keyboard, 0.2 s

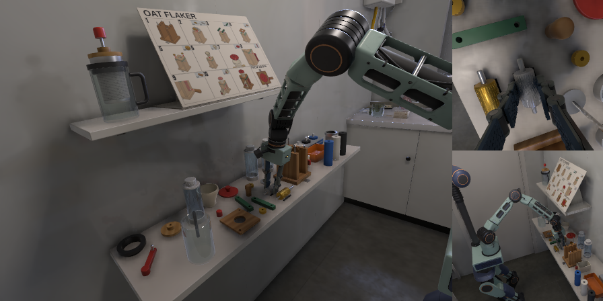R 131 450 806, -12 98 13, -68 -18 71, 29. Base. Camera 480, -4 33 94, 99 11 0

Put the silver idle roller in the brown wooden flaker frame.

> a1 r9 x8
